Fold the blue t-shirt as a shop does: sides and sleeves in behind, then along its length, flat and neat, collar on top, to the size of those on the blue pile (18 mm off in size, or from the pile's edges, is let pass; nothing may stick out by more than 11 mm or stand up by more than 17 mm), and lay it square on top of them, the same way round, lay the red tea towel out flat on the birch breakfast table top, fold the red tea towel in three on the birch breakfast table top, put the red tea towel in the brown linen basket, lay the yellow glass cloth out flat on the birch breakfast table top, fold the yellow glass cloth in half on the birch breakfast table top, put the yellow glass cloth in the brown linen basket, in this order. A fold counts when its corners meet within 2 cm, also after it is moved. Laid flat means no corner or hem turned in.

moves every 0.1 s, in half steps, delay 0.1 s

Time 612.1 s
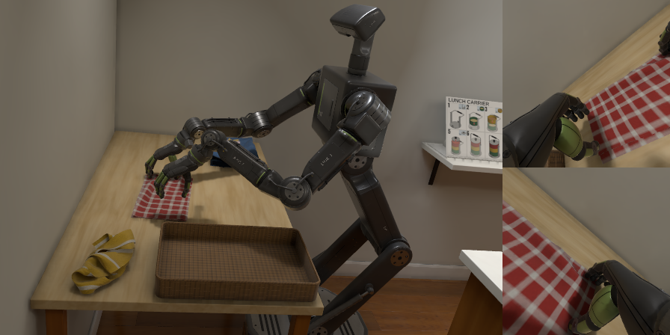C523 R442682635498600500401498488083t516496624i521593625m504595625r488590621l472592608e529635684 L462666571497600499599503512053t515487625i521419626m504419626r488419622l472417609e553640539

R508506503t501532499i499486501m500488500
Rt501530497i500486500m500489499r500499500l500499500
R505508505500500500500t501518497i500490499m500491499r500494500l500494500
Ri500490499m500489500r500487500l500487500
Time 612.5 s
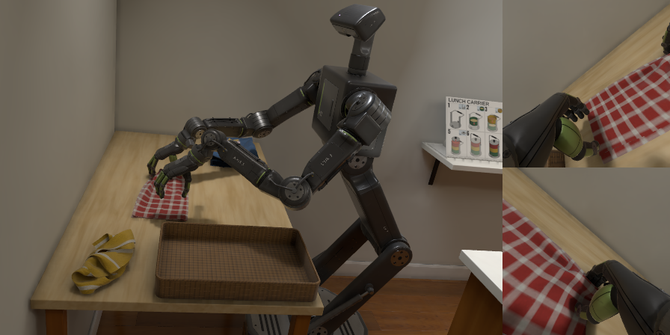C523 R443681635498600500401498488040t516527623i521580626m504583625r488587621l473588609e530636685 L462666571497600499599503512053t515487625i521419626m504419626r488419622l472417609e553640539

R505506503t500499500i500492499m500490500r500485500l500486500
Rt499496501i500495499l500490500
Rm500496500r500493500l500493500
Rt499495501i500499500r500496500
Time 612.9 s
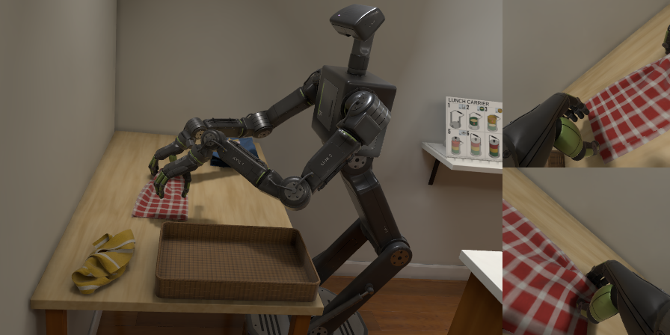C523 R442682636498600500401498488029t516529623i521572625m504573624r488571621l472573609e530636685 L462666571497600499599503512053t515487625i521419626m504419626r488419622l472417609e553640539

Rl500497500
Rt499494502i500500501m500499501r500498500
R505496503l500499500
R505486503r500498500l500499500
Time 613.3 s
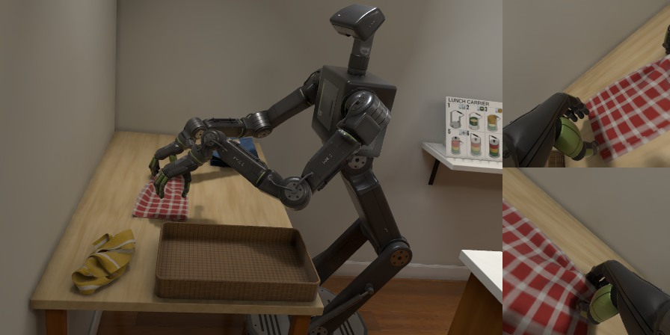C523 R442682636498600500401498488030t515527623i521572625m504572625r488568621l472570609e530636685 L462666571497600499599503512053t515487625i521419626m504419626r488419622l472417609e553640539

R502472502t500498500i500499500m500498500l500498500
R502456500i500498500m500498500r500498500l500497500
R506452501t500490500i500508500m500509500r500514500l501511500
R508454501t500480500i500519500m500520500r500523500l498524499
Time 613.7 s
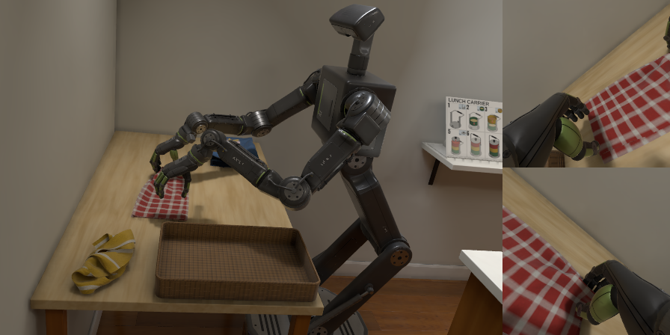C523 R443675636498600500401498488033t515523624i521571626m504570625r488566621l472568609e529635686 L462666571497600499599503512053t515487625i521419626m504419626r488419622l472417609e553640539

R512460502t500481500r500521500l499523499
R514466502m500512500r500514500l500513498
R514476502
R510484501l501501500
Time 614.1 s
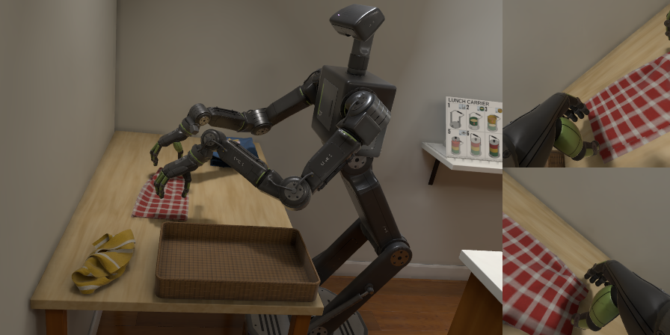C523 R445668636498600500401498488071t515504624i521590626m504590625r488590622l472592608e529634688 L462666571497600499599503512053t515487625i521419626m504419626r488419622l472417609e553640539

R506490501l501500500
hold
Rl501500500
Rl500501500
hold
R500500500500502498500
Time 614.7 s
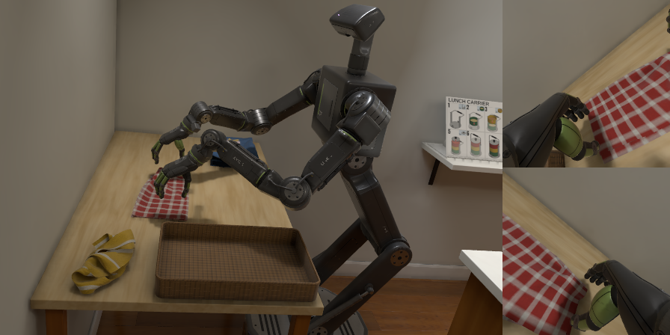C523 R446666636499600500401499488073t515503624i521591626m504590626r488591622l473593608e529634689 L462666571497600499599503512053t515487625i521419626m504419626r488419622l472417609e553640539

R496502499
R492502499501504496500
R492504499501504494500
R492506497501504492500
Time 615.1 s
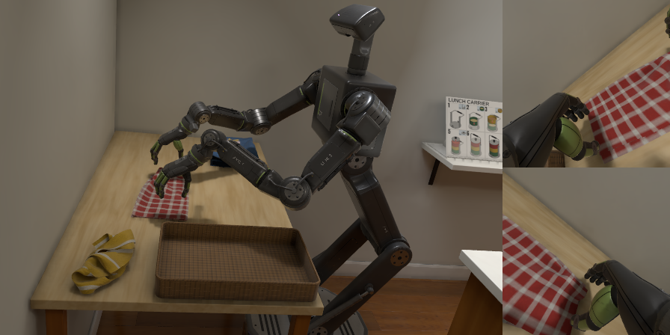C523 R445667636501600500401501490073t515503624i521591626m504590626r488591622l473593608e528633687 L462666571497600499599503512053t515487625i521419626m504419626r488419622l472417609e553640539

R490510499501504492500
R490510499501504492500
R490514499501504494500
R492516499499504494500
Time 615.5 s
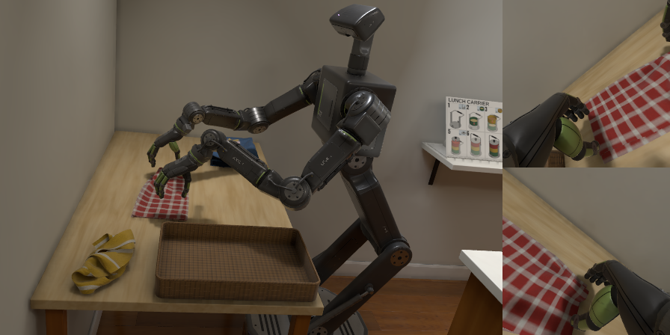C523 R443670636507600501401507493073t515503624i521591626m504591626r488591622l473593608e525631683 L462666571497600499599503512053t515487625i521419626m504419626r488419622l472417609e553640539

R496522501499504496500
R500524500
R502524502
R506520501500500500500
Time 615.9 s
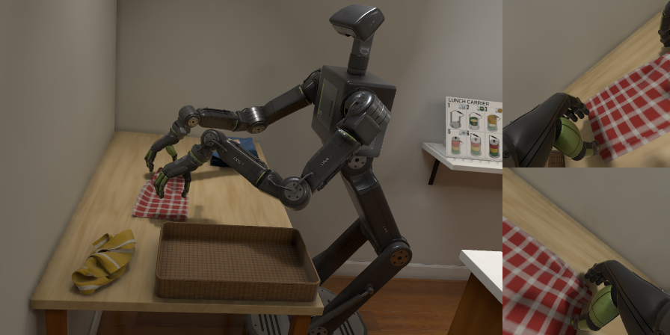C523 R441674636510599500401510495073t515503624i521591626m504591626r488591622l473593608e525630681 L462666571497600499599503512053t515487625i521419626m504419626r488419622l472417609e553640539

R512518500
R518512499
R522504501
R520504501e506506513
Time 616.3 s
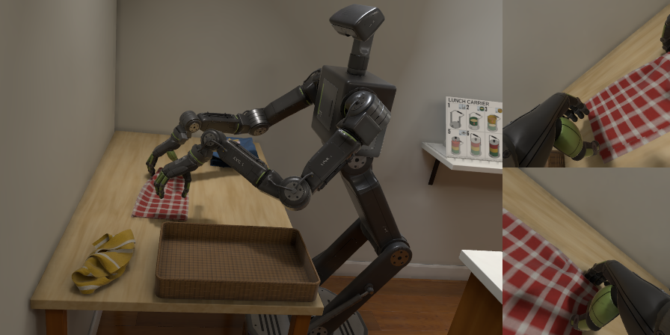C523 R443679636510599500401510495073t515503624i521591626m504591626r488591622l473593608e526633681 L462666571497600499599503512053t515487625i521419626m504419626r488419622l472417609e553640539

R514508502
R506508501
R504508499
hold
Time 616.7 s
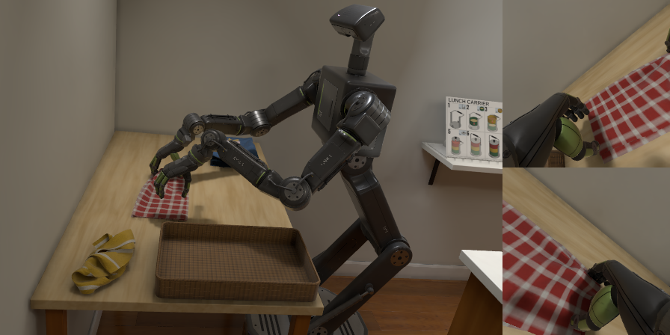C523 R446680636510599500401510495073t515503624i521591626m504591625r488591622l473593608e528634683 L462666571497600499599503512053t515487625i521419626m504419626r488419622l472417609e553640539

hold
Rm501501500
hold
R502504500
R498504500500498498500
R494504499
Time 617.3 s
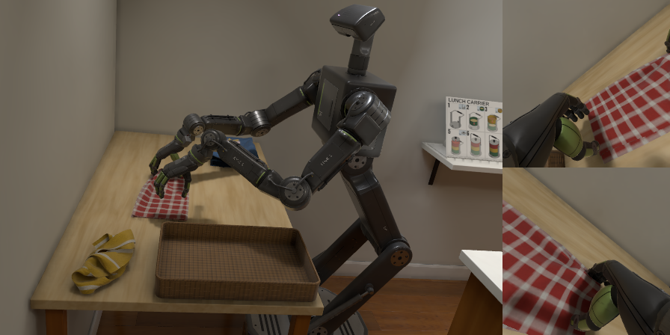C523 R446680636509600500401509495073t515503624i521590626m504590625r488591622l473593608e528634683 L462666571497600499599503512053t515487625i521419626m504419626r488419622l472417609e553640539

R492504499500498498500m500502501
R492502499500496498500
R490502499m500503501
R490504499500498498500m500504501
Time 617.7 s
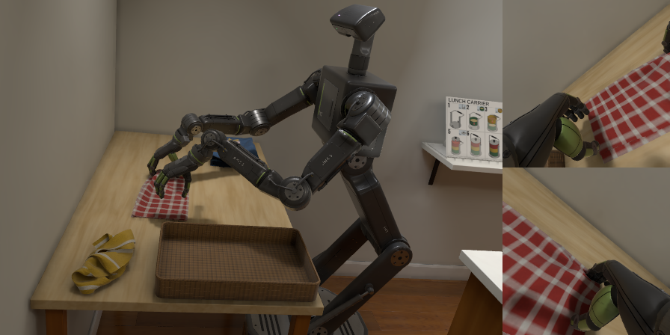C523 R444680636509600501401509493072t515503624i521590626m504589625r488591622l473593608e527633682 L462666571497600499599503512053t515487625i521419626m504419626r488419622l472417609e553640539

R490504499500498498500i501501499
R490504499500496498500
R490504499i501502500m500505501
R490504499500498498500i500501500
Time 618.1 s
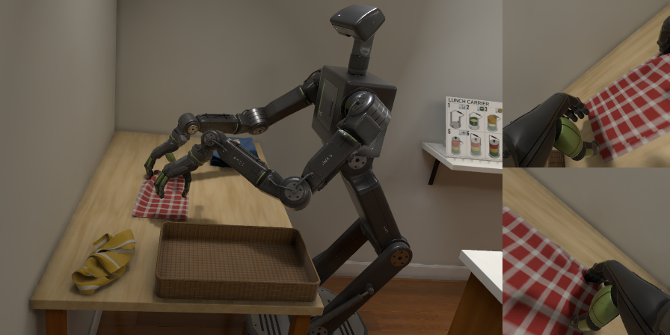C523 R441680635510600501401510492072t515503624i521590625m504589625r488591622l473593608e525631680 L462666571497600499599503512053t515487625i521419626m504419626r488419622l472417609e553640539

R492504499500496498500
R492504501i499499500m500505501
R494504501m500506501
R496504501502498498500
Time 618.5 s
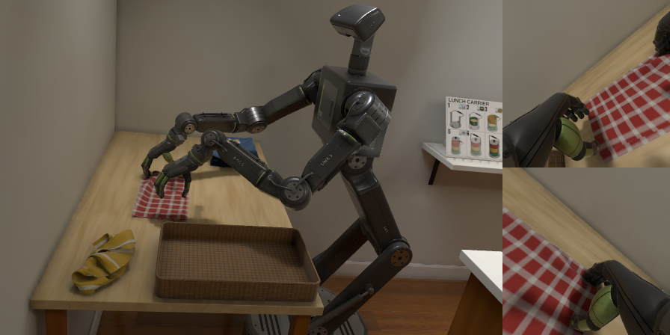C523 R438680635510600501401510489073t515503624i521591625m504589625r488591622l473593608e523629678 L462666571497600499599503512053t515487625i521419626m504419626r488419622l472417609e553640539

R498504500
hold
hold
hold
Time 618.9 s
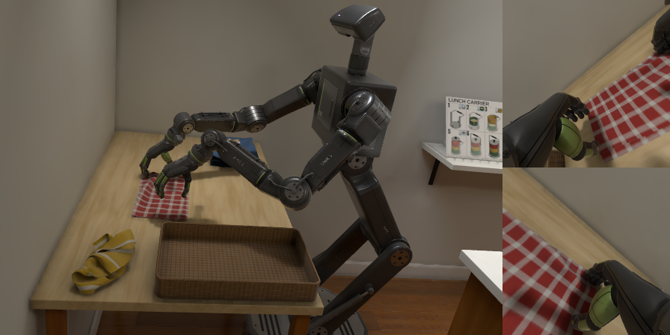C523 R437680635510600502401510488073t515503624i521591625m504591625r488591622l473593608e523628677 L462666571497600499599503512053t515487625i521419626m504419626r488419622l472417609e553640539

R502500502t500512500i500488500m500491500r500490500l500490501
R502492502t500513500i500487500m500489500r500489500l500489501
R502484502t500513500i500487500m500488500r500489500l500487501
R502476500498500500500t500504500i500495500m500495500l500496500
R500476500498500502500t500502500i500497500m500495500r500495500l500496500
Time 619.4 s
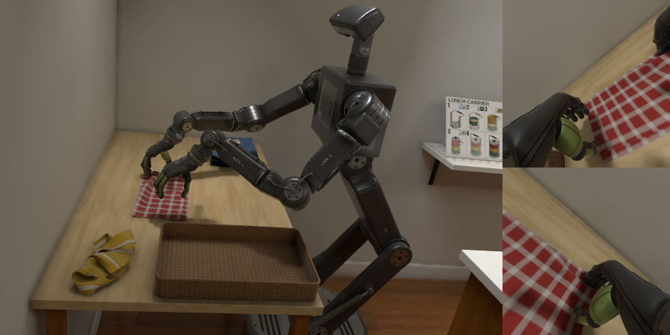C523 R437678635510599502401511488048t515515624i521577625m504580626r488580622l473580609e522628677 L462666571497600499599503512053t515487625i521419626m504419626r488419622l472417609e553640539

R496482501499500504500t500502500m500496500r500496500
R490488501499500508500t500505500i500496500m500497500r500493500l500495500
R488494500499500508500t500502500i500499500m500498500r500499500l500499500
R488498500499500508500t501509499i500495500m500497499l500501500
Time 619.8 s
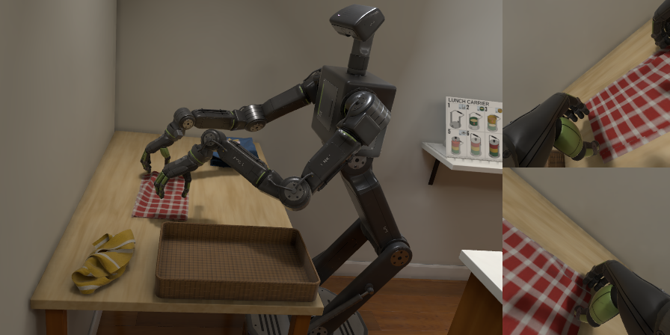C523 R435675635506600501401506488042t515518624i521574625m504576626r488574622l473576609e522628678 L462666571497600499599503512053t515487625i521419626m504419626r488419622l472417609e553640539

R488496500499500510500t500499500i500501500m500499500l500502500
R492498501499500508500
R494498501499500506500m500501500
R494498501499500506500t500498500
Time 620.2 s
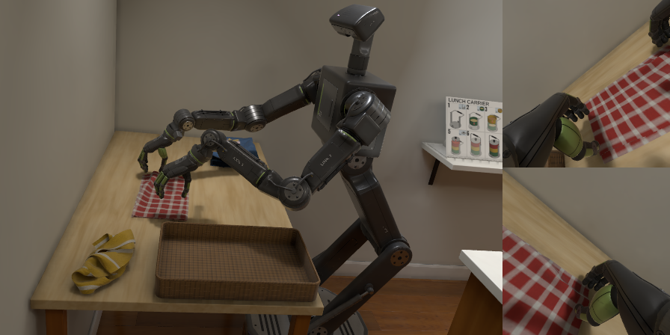C523 R432676635501600500401501488040t515519624i521574625m504574625r488576622l472578609e522628678 L462666571497600499599503512053t515487625i521419626m504419626r488419622l472417609e553640539

R496498501
hold
hold
hold
R500498500t500512500i500489500m500489500r500487500l500489500
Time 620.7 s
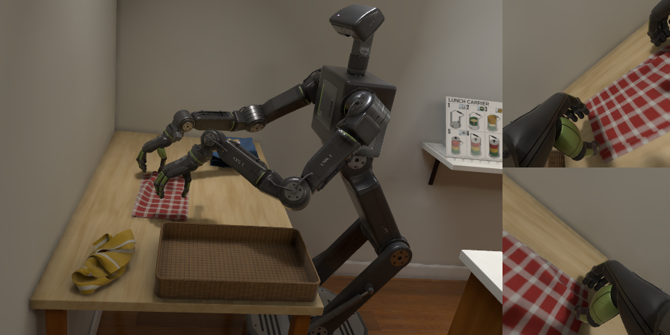C523 R431676635498600500401498488042t515518624i521575625m504575625r488576622l472578609e523628678 L462666571497600499599503512053t515487625i521419626m504419626r488419622l472417609e553640539

R496498501500500498500m500488500
R494500503501500496500t500511500i500488500m500488500r500487499l500489500
R492502503501500494500t500503500i500495500m500495500l500495500
R490504503501500494500t500503500i500496500m500497500l500496500
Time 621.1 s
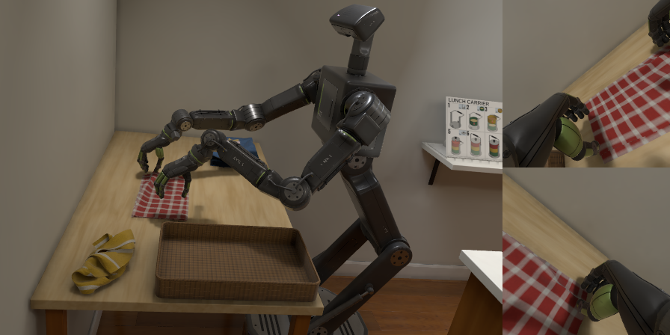C523 R430676635501600500401501488018t515530624i521563625m504563625r488563622l472566609e521627677 L462666571497600499599503512053t515487625i521419626m504419626r488419622l472417609e553640539

R490500503501500494500
R490502503501500494500
R490502501499500496500t501510497i500494498m500496499
R492502503499500496500t500503499i500498499m500499499
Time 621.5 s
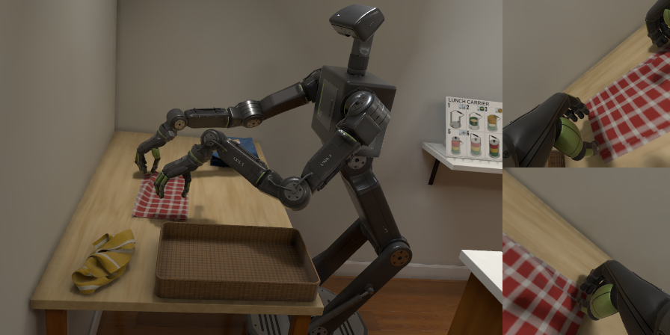C523 R427677636506600501401506488014t515532624i521560625m504561625r488561621l472563609e519622672 L462666571497600499599503512053t515487625i521419626m504419626r488419622l472417609e553640539

R494500503501500496500t500508498i500495499m500498499r500494500l500494500
Rt499496502i500504502m500502501r500500501l501500500
R500498502500500498500i500503501r500501500l500501500
hold
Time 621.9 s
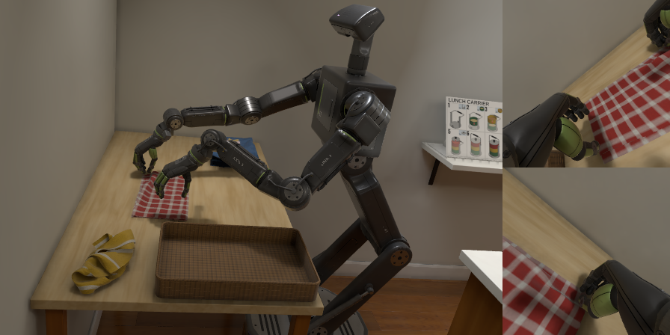C523 R426678636508600501401508488008t515537623i521558625m504560625r488559622l473561609e517618669 L462666571497600499599503512053t515487625i521419626m504419626r488419622l472417609e553640539

hold
hold
R504504501
R502510502
R502514500
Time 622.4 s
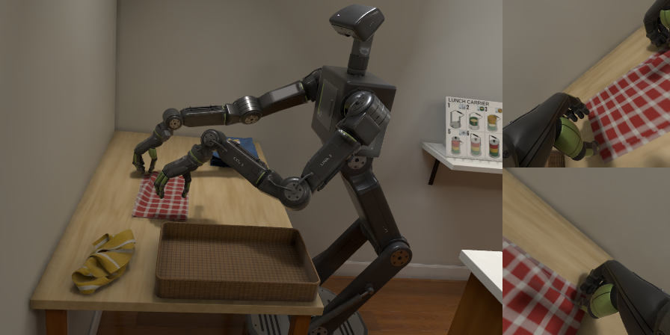C523 R426679636509600501401509488012t515533625i521560625m504561625r488561621l472563609e516617668 L462666571497600499599503512053t515487625i521419626m504419626r488419622l472417609e553640539

R504514499
R506512499
R504508501
hold
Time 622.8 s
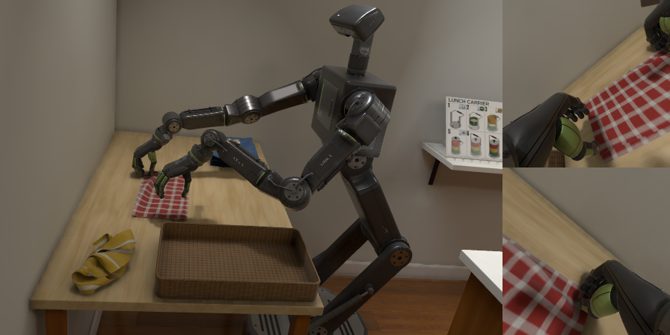C523 R425681636509600501401509488012t515533625i521560625m504560625r488561621l472563609e516616665 L462666571497600499599503512053t515487625i521419626m504419626r488419622l472417609e553640539

Ri501502501
Rt501501499
Ri501503501
Rm500502500
Ri500504501
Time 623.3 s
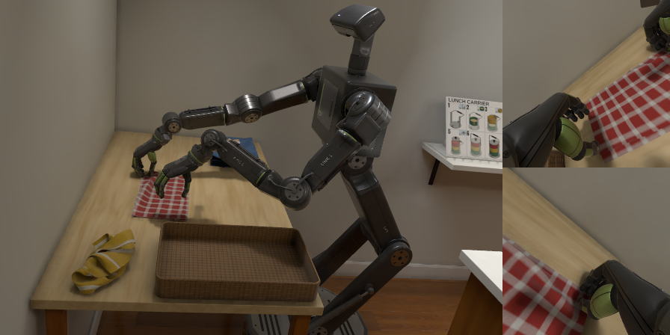C523 R425682636508600501401508488011t515533624i521558625m504560625r488561621l472563609e516615664 L462666571497600499599503512053t515487625i521419626m504419626r488419622l472417609e553640539

Rt500504500i500498501m500496500r500496500l500494500
Rm500496501
Ri500497501r500496500l501494500
Rt500504500i500495500m500495500r500495500l501494500
Rt500504500i500495500m500495500l500494500
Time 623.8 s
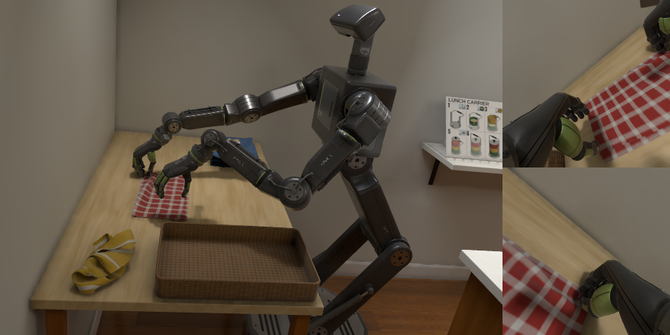C523 R425681636508600501401508488006t515536624i521556625m504557626r488558621l472557610e516615664 L462666571497600500599503512053t515487625i521419626m504419626r488419622l472417609e553640539

Rt500504500i500494500m500495500r500495500l500494500
Rt500505500i500494499m500495500r500495500l500495500
R508508503t500506500m500494500r500495500
Rt500507500i500496499r500495500
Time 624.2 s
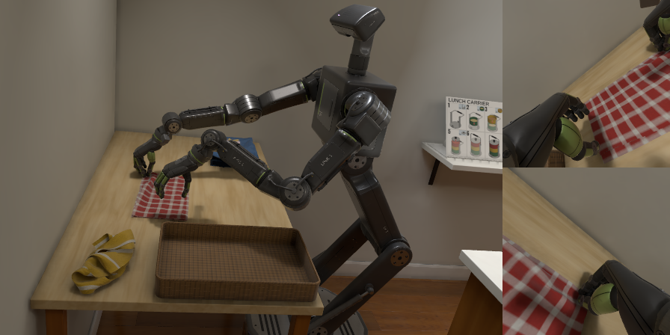C523 R425681636508600501401508488000t515538625i521549625m504551626r488551622l472550610e516615664 L462666571497600499599503512053t515487625i521419626m504419626r488419622l472417609e553640539

Rt500508499
Rt501508499i500499500m500498499
Rt501509497i499496499m500497499
Rt501510496i499495498m500497498
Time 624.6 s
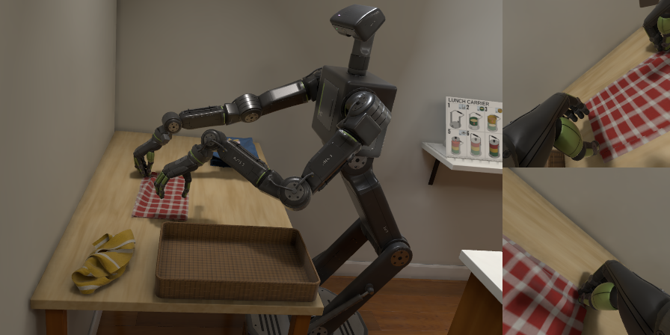C523 R425681636508600501401508488000t514540626i521550626m504548626r488547622l472549610e515615663 L462666571497600499599503512053t515487625i521419626m504419626r488419622l472417609e553640539

R505508503t501512497i499494498
R503508504
hold
R503508504
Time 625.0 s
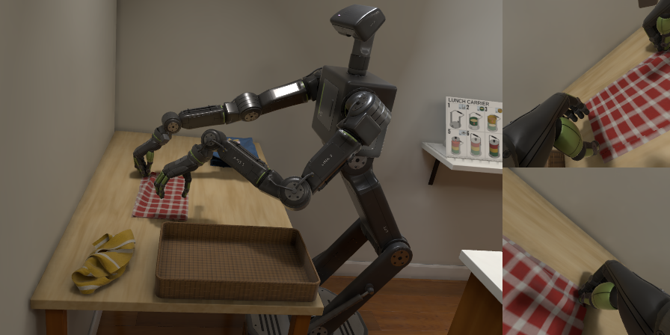C523 R425681635509600501401509488000t514540626i521549625m504547625r488547622l472549610e515613662 L462666571497600500599503512053t515487625i521419626m504419626r488419622l472417609e553640539

hold
Re498486486
hold
hold
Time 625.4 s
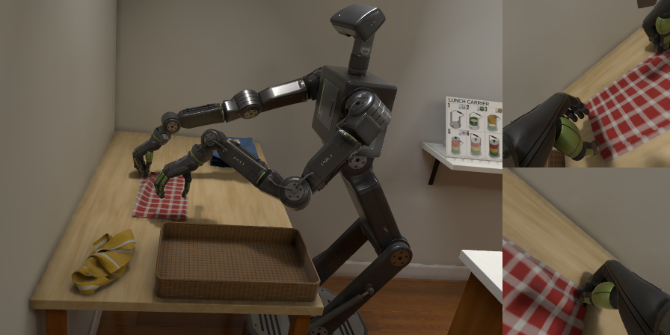C523 R424681635509600501401509488000t513541626i521549625m504546625r488547622l472549610e514610659 L462666571497600500599503512053t515487625i521419626m504419626r488419622l472417609e553640539

hold
hold
R505494505
R507482505
R505482505
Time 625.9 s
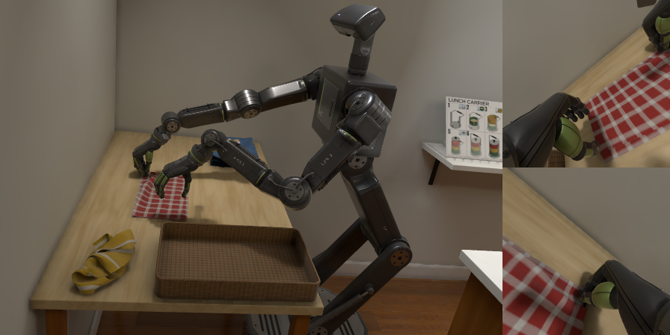C523 R424681635509600501401509488000t513541626i521549625m504547625r488547622l472549610e514611661 L462666571497600500599503512053t515487625i521419626m504419626r488419622l472417609e553640539

R506488501
R506492499
hold
Rt502510497
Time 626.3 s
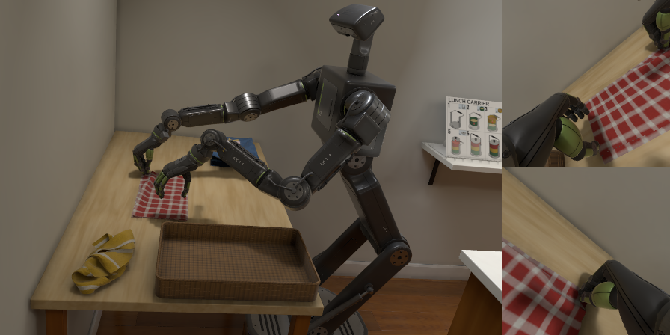C523 R424679636509600501401509488000t514541626i521549625m504547625r488547622l472549610e515614665 L462666571497600499599503512053t515487625i521419626m504419626r488419622l472417609e553640539

hold
hold
hold
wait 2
R506488501t501507498i500497499m500501500r499502501l499502500
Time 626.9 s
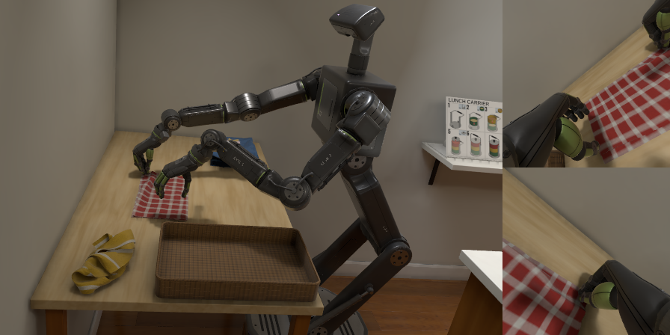C523 R424679636509600501401509488000t514542626i521549625m504547625r488547622l472549610e515614665 L462666571497600499599503512053t515487625i521419626m504419626r488419622l472417609e553640539

R508480503t501494500i501509502m499510501r499514502l497513502
R511474504t501481500i501522502m499523502r499525502l498526501
R512470502t501476499i502528500m500530500r499532501l500528500
R516470502t501478499i499522499m501523499r501522499
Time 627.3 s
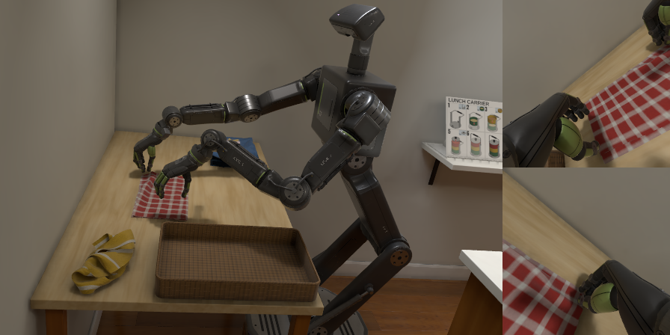C523 R425675636508600501401509488014t515532626i522561628m503561627r486564624l469566611e516616669 L462666571497600499599503512053t515487625i521419626m504419626r488419622l472417609e553640539

R523474503500500502500t500486498i499514498m501514498r501510498
R529476502r501503498l502505499
R531478504500500502500
R531482504498500502500t500498500l501503499
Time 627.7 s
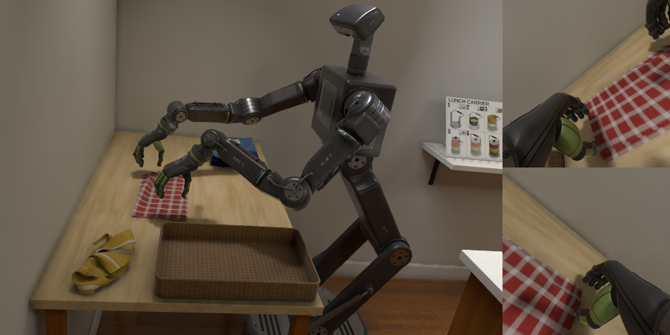C523 R430670636507600501401507488051t515515624i521580626m504580625r487580622l472581610e518620676 L462666571497600500599503512053t515487625i521419626m504419626r488419622l472417609e553640539

R531486504499500504500
R533486501
R533488501500500502500
R533490501501500504500
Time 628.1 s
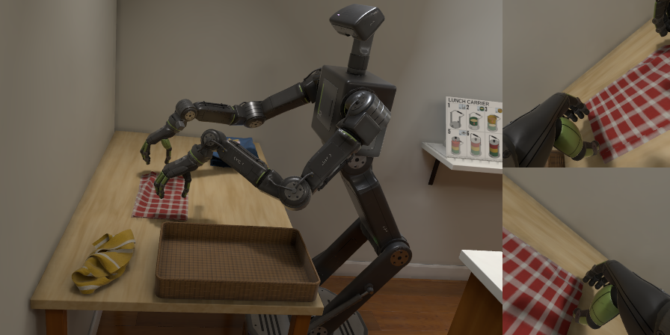C523 R436667637505600501401505488053t515513624i521580626m504581625r487581622l472583609e521625683 L462666571497600499599503512053t515487625i521419626m504419626r488419622l472417609e553640539

R533492503499500504500
R535490503499500504500
R535492505
R535494503500500502500
